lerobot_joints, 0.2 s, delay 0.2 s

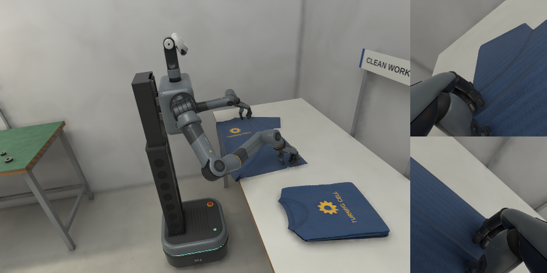R joints 14 44 -33 107 23 -61 39, 577 -218 818, 0 1 -100, 99 12 0, 31, tips 17 22 124, 26 69 125, 6 70 125, -15 70 121. L joints -9 33 -4 115 18 -66 24, 502 369 818, 1 0 -100, -99 -14 -1, 32, tips 17 -21 124, 26 -70 125, 6 -69 125, -15 -70 121. Torso joints 661. Base. Camera 94 -1243 1655, 5 86 -51, 99 -12 -11
{"right_j1.pos": 14.2, "right_j2.pos": 44.2, "right_j3.pos": -33.5, "right_j4.pos": 107.3, "right_j5.pos": 22.7, "right_j6.pos": -61.0, "right_j7.pos": 38.6, "right_grip.pos": 32, "right_thumb_x.pos": 16.7, "right_thumb_y.pos": 22.3, "right_thumb_z.pos": 123.9, "right_index_x.pos": 25.5, "right_index_y.pos": 69.2, "right_index_z.pos": 125.0, "right_middle_x.pos": 5.6, "right_middle_y.pos": 70.4, "right_middle_z.pos": 124.7, "right_ring_x.pos": -14.7, "right_ring_y.pos": 70.1, "right_ring_z.pos": 121.0, "left_j1.pos": -9.5, "left_j2.pos": 33.0, "left_j3.pos": -3.9, "left_j4.pos": 115.3, "left_j5.pos": 17.9, "left_j6.pos": -65.6, "left_j7.pos": 23.8, "left_grip.pos": 33, "left_thumb_x.pos": 16.8, "left_thumb_y.pos": -20.9, "left_thumb_z.pos": 124.0, "left_index_x.pos": 25.6, "left_index_y.pos": -70.0, "left_index_z.pos": 124.7, "left_middle_x.pos": 5.6, "left_middle_y.pos": -69.0, "left_middle_z.pos": 125.0, "left_ring_x.pos": -14.7, "left_ring_y.pos": -70.2, "left_ring_z.pos": 121.0, "t1.pos": 660.5, "forward.pos": 0.0, "left.pos": 0.0, "turn_left.pos": 0.0}

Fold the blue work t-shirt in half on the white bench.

{"right_j1.pos": 13.4, "right_j2.pos": 44.4, "right_j3.pos": -33.4, "right_j4.pos": 108.0, "right_j5.pos": 22.3, "right_j6.pos": -61.0, "right_j7.pos": 38.9, "right_grip.pos": 16, "right_thumb_x.pos": 16.8, "right_thumb_y.pos": 30.1, "right_thumb_z.pos": 123.9, "right_index_x.pos": 24.2, "right_index_y.pos": 58.9, "right_index_z.pos": 125.1, "right_middle_x.pos": 5.6, "right_middle_y.pos": 62.4, "right_middle_z.pos": 124.7, "right_ring_x.pos": -14.4, "right_ring_y.pos": 62.2, "right_ring_z.pos": 120.9, "left_j1.pos": -10.5, "left_j2.pos": 32.9, "left_j3.pos": -3.8, "left_j4.pos": 116.0, "left_j5.pos": 17.7, "left_j6.pos": -65.4, "left_j7.pos": 23.8, "left_grip.pos": 17, "left_thumb_x.pos": 16.8, "left_thumb_y.pos": -29.5, "left_thumb_z.pos": 124.1, "left_index_x.pos": 25.4, "left_index_y.pos": -62.2, "left_index_z.pos": 124.7, "left_middle_x.pos": 5.6, "left_middle_y.pos": -59.5, "left_middle_z.pos": 125.0, "left_ring_x.pos": -14.4, "left_ring_y.pos": -62.3, "left_ring_z.pos": 121.0, "t1.pos": 660.2, "forward.pos": 0.1, "left.pos": 0.0, "turn_left.pos": 0.0}
